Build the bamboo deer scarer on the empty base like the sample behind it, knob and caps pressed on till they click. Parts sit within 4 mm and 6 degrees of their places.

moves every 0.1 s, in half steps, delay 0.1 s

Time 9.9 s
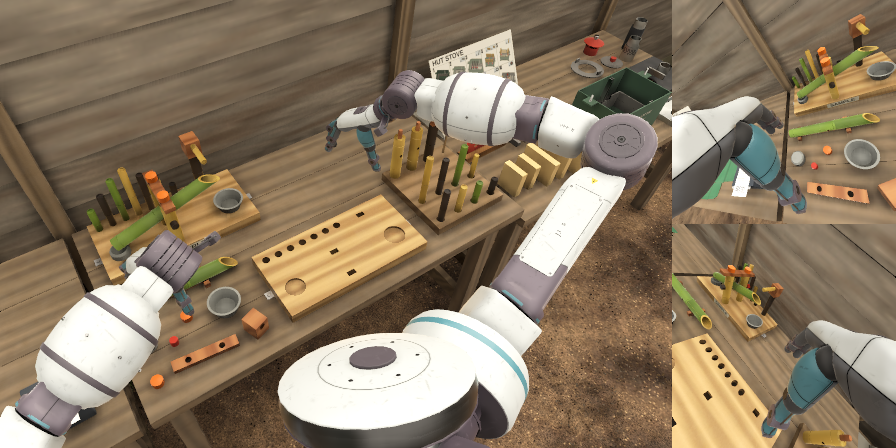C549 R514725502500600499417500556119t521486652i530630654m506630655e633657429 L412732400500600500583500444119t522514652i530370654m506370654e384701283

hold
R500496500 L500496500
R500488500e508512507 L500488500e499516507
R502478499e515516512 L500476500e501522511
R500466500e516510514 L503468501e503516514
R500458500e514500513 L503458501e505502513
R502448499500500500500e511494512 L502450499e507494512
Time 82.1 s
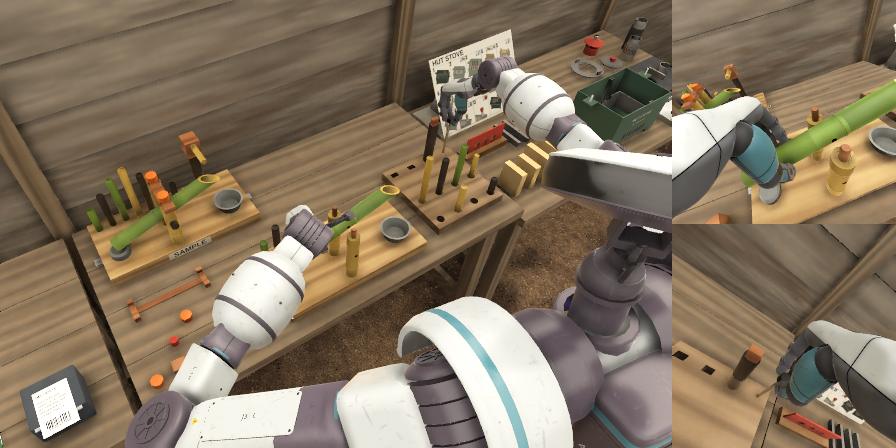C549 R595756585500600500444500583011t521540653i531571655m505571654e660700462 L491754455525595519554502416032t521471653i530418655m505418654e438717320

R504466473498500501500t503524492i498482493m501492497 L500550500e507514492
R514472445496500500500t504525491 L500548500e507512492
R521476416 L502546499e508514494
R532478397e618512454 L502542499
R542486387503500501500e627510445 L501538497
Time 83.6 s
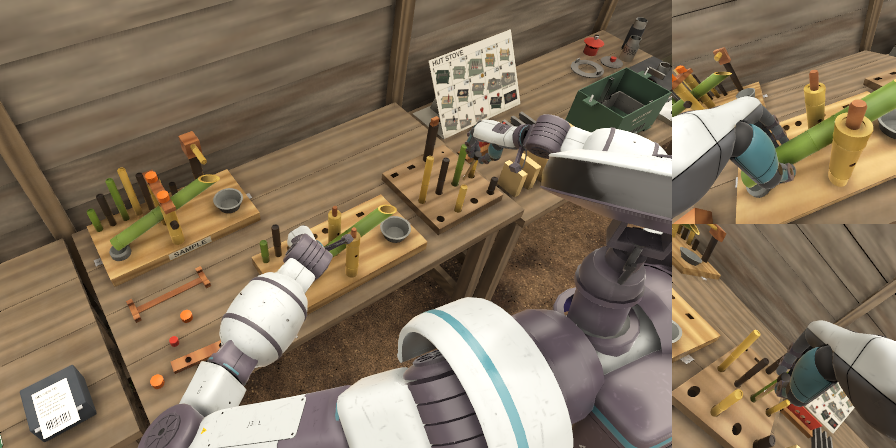C549 R602742521495593536431471566011t521540653i530572655m506571654e723699426 L491772455525595520554503416032t521471653i530418655m505418654e442723317

R433520398533482503500
R437524398533482503500
R441528396533482503500
R445532396533482503500
R449536394535484502500e488582425
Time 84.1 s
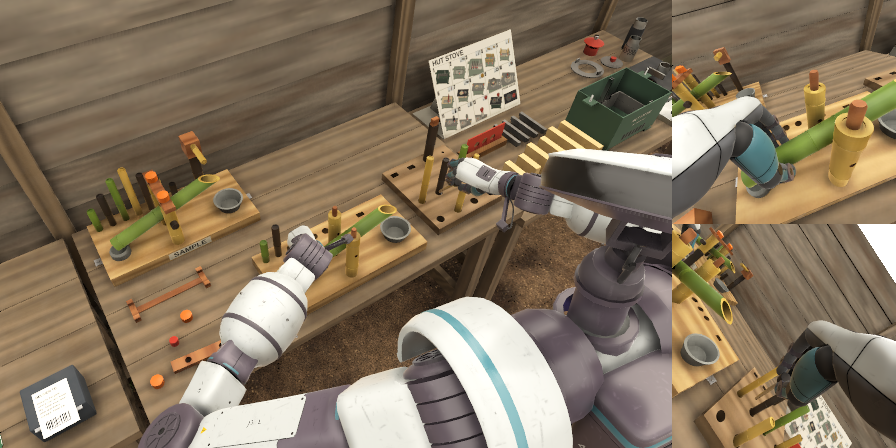C549 R585747496486579560424453544011t521540653i530572655m506571654e722715414 L491772455525595519554503416032t521471653i530418655m505418654e442723317

R453536394535484502500
R453538394535482502500
R456542394535482502500
R454542395535482502500
R454540395535482502500e463586361
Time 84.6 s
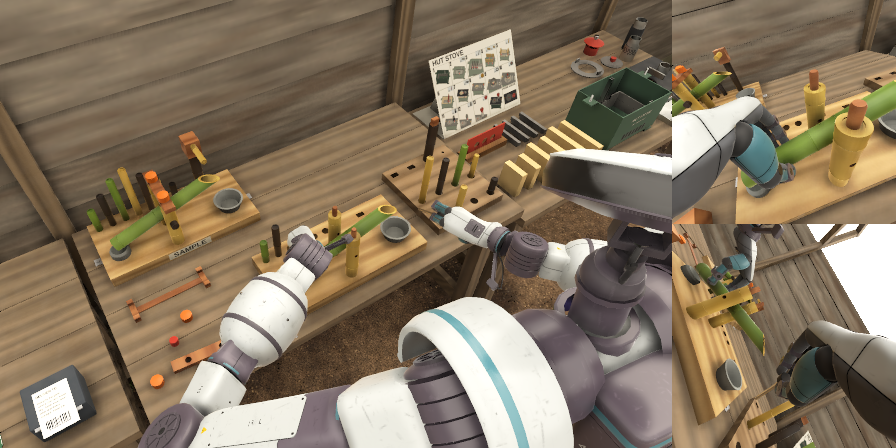C549 R572755470475558578420442517011t521540653i530572655m506571654e718736392 L491773455525595519554503416032t521471653i530418655m505418654e442723317

R457534410530484502500e458576364
R466528432523488501500e461558383
R476516454517492502500e461544401
R479516461514492501500e459538404
R479518459514492501500e464528419
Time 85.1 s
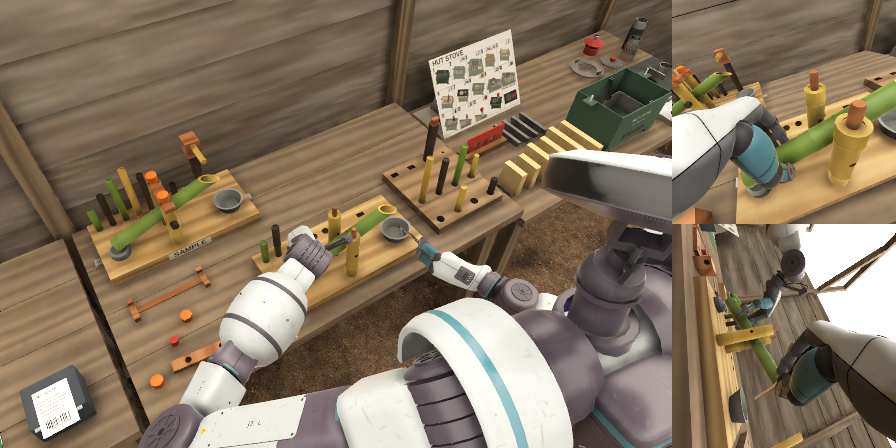C549 R563761451465538586420440494011t521540653i530572655m506571654e709753362 L491772455525595520554503416032t521471653i530418655m505418654e442723317

R475520452516492501500e490508476
R471520445521492500500
R467522438523490501500
R461520430526486502500
R453524414530484502500
